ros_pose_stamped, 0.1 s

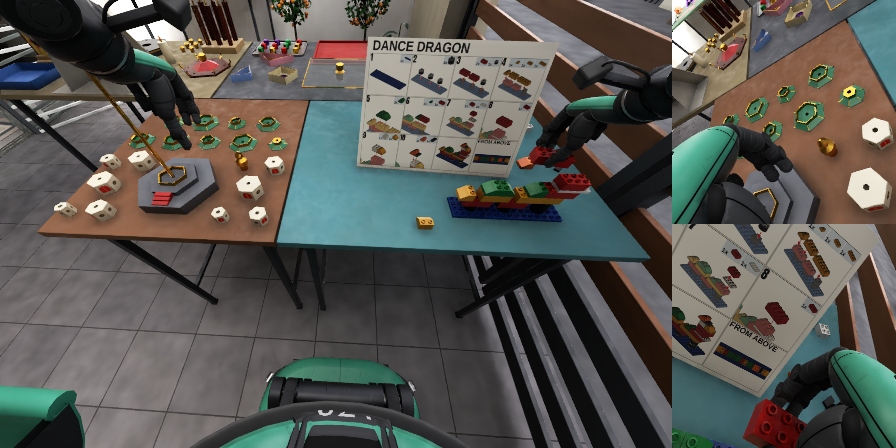R 559 -403 931, 0 0 -100, 97 -23 0, 26, tips 15 25 124, 24 65 125, 6 66 125, -10 41 57, -21 41 52. L 513 286 1000, 0 0 -100, -96 -27 0, 60, tips 15 -9 125, 23 -84 126, 6 -84 125, -10 -41 66, -22 -39 60. Base. Head 3 44. Camera 162 4 1225, 57 4 -82, 5 -100 -1
right_pose: {position: {x: 0.5588, y: -0.4028, z: 0.9310}, orientation: {x: 0.783, y: 0.621, z: -0.002, w: 0.001}}
right_gripper: {position: 0.0257}
right_thumb: {thumb_x: 0.0147, thumb_y: 0.0246, thumb_z: 0.1241}
right_index: {index_x: 0.0243, index_y: 0.0649, index_z: 0.1253}
right_middle: {middle_x: 0.0059, middle_y: 0.0657, middle_z: 0.1246}
right_ring: {ring_x: -0.0097, ring_y: 0.0409, ring_z: 0.0573}
right_little: {little_x: -0.0215, little_y: 0.0407, little_z: 0.0525}
left_pose: {position: {x: 0.5132, y: 0.2863, z: 1.0000}, orientation: {x: -0.798, y: 0.602, z: 0.003, w: 0.001}}
left_gripper: {position: 0.0598}
left_thumb: {thumb_x: 0.0151, thumb_y: -0.0091, thumb_z: 0.1246}
left_index: {index_x: 0.0233, index_y: -0.0840, index_z: 0.1258}
left_middle: {middle_x: 0.0059, middle_y: -0.0837, middle_z: 0.1252}
left_ring: {ring_x: -0.0103, ring_y: -0.0405, ring_z: 0.0663}
left_little: {little_x: -0.0217, little_y: -0.0387, little_z: 0.0598}
base: {forward: 0.0000, left: 0.0000, turn_left: 0.000}
head: {pan: 0.052, tilt: 0.768}

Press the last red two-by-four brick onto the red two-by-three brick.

right_pose: {position: {x: 0.5450, y: -0.4478, z: 0.9381}, orientation: {x: 0.741, y: 0.671, z: 0.000, w: -0.003}}
right_gripper: {position: 0.0110}
right_thumb: {thumb_x: 0.0181, thumb_y: 0.0535, thumb_z: 0.1143}
right_index: {index_x: 0.0218, index_y: 0.0500, index_z: 0.1204}
right_middle: {middle_x: 0.0057, middle_y: 0.0526, middle_z: 0.1190}
right_ring: {ring_x: -0.0097, ring_y: 0.0414, ring_z: 0.0567}
right_little: {little_x: -0.0213, little_y: 0.0412, little_z: 0.0515}
left_pose: {position: {x: 0.5133, y: 0.2863, z: 0.9999}, orientation: {x: -0.798, y: 0.602, z: 0.003, w: 0.001}}
left_gripper: {position: 0.0599}
left_thumb: {thumb_x: 0.0150, thumb_y: -0.0101, thumb_z: 0.1246}
left_middle: {middle_x: 0.0058, middle_y: -0.0839, middle_z: 0.1252}
left_ring: {ring_x: -0.0104, ring_y: -0.0406, ring_z: 0.0656}
left_little: {little_x: -0.0215, little_y: -0.0386, little_z: 0.0598}
base: {forward: 0.0000, left: 0.0001, turn_left: 0.000}
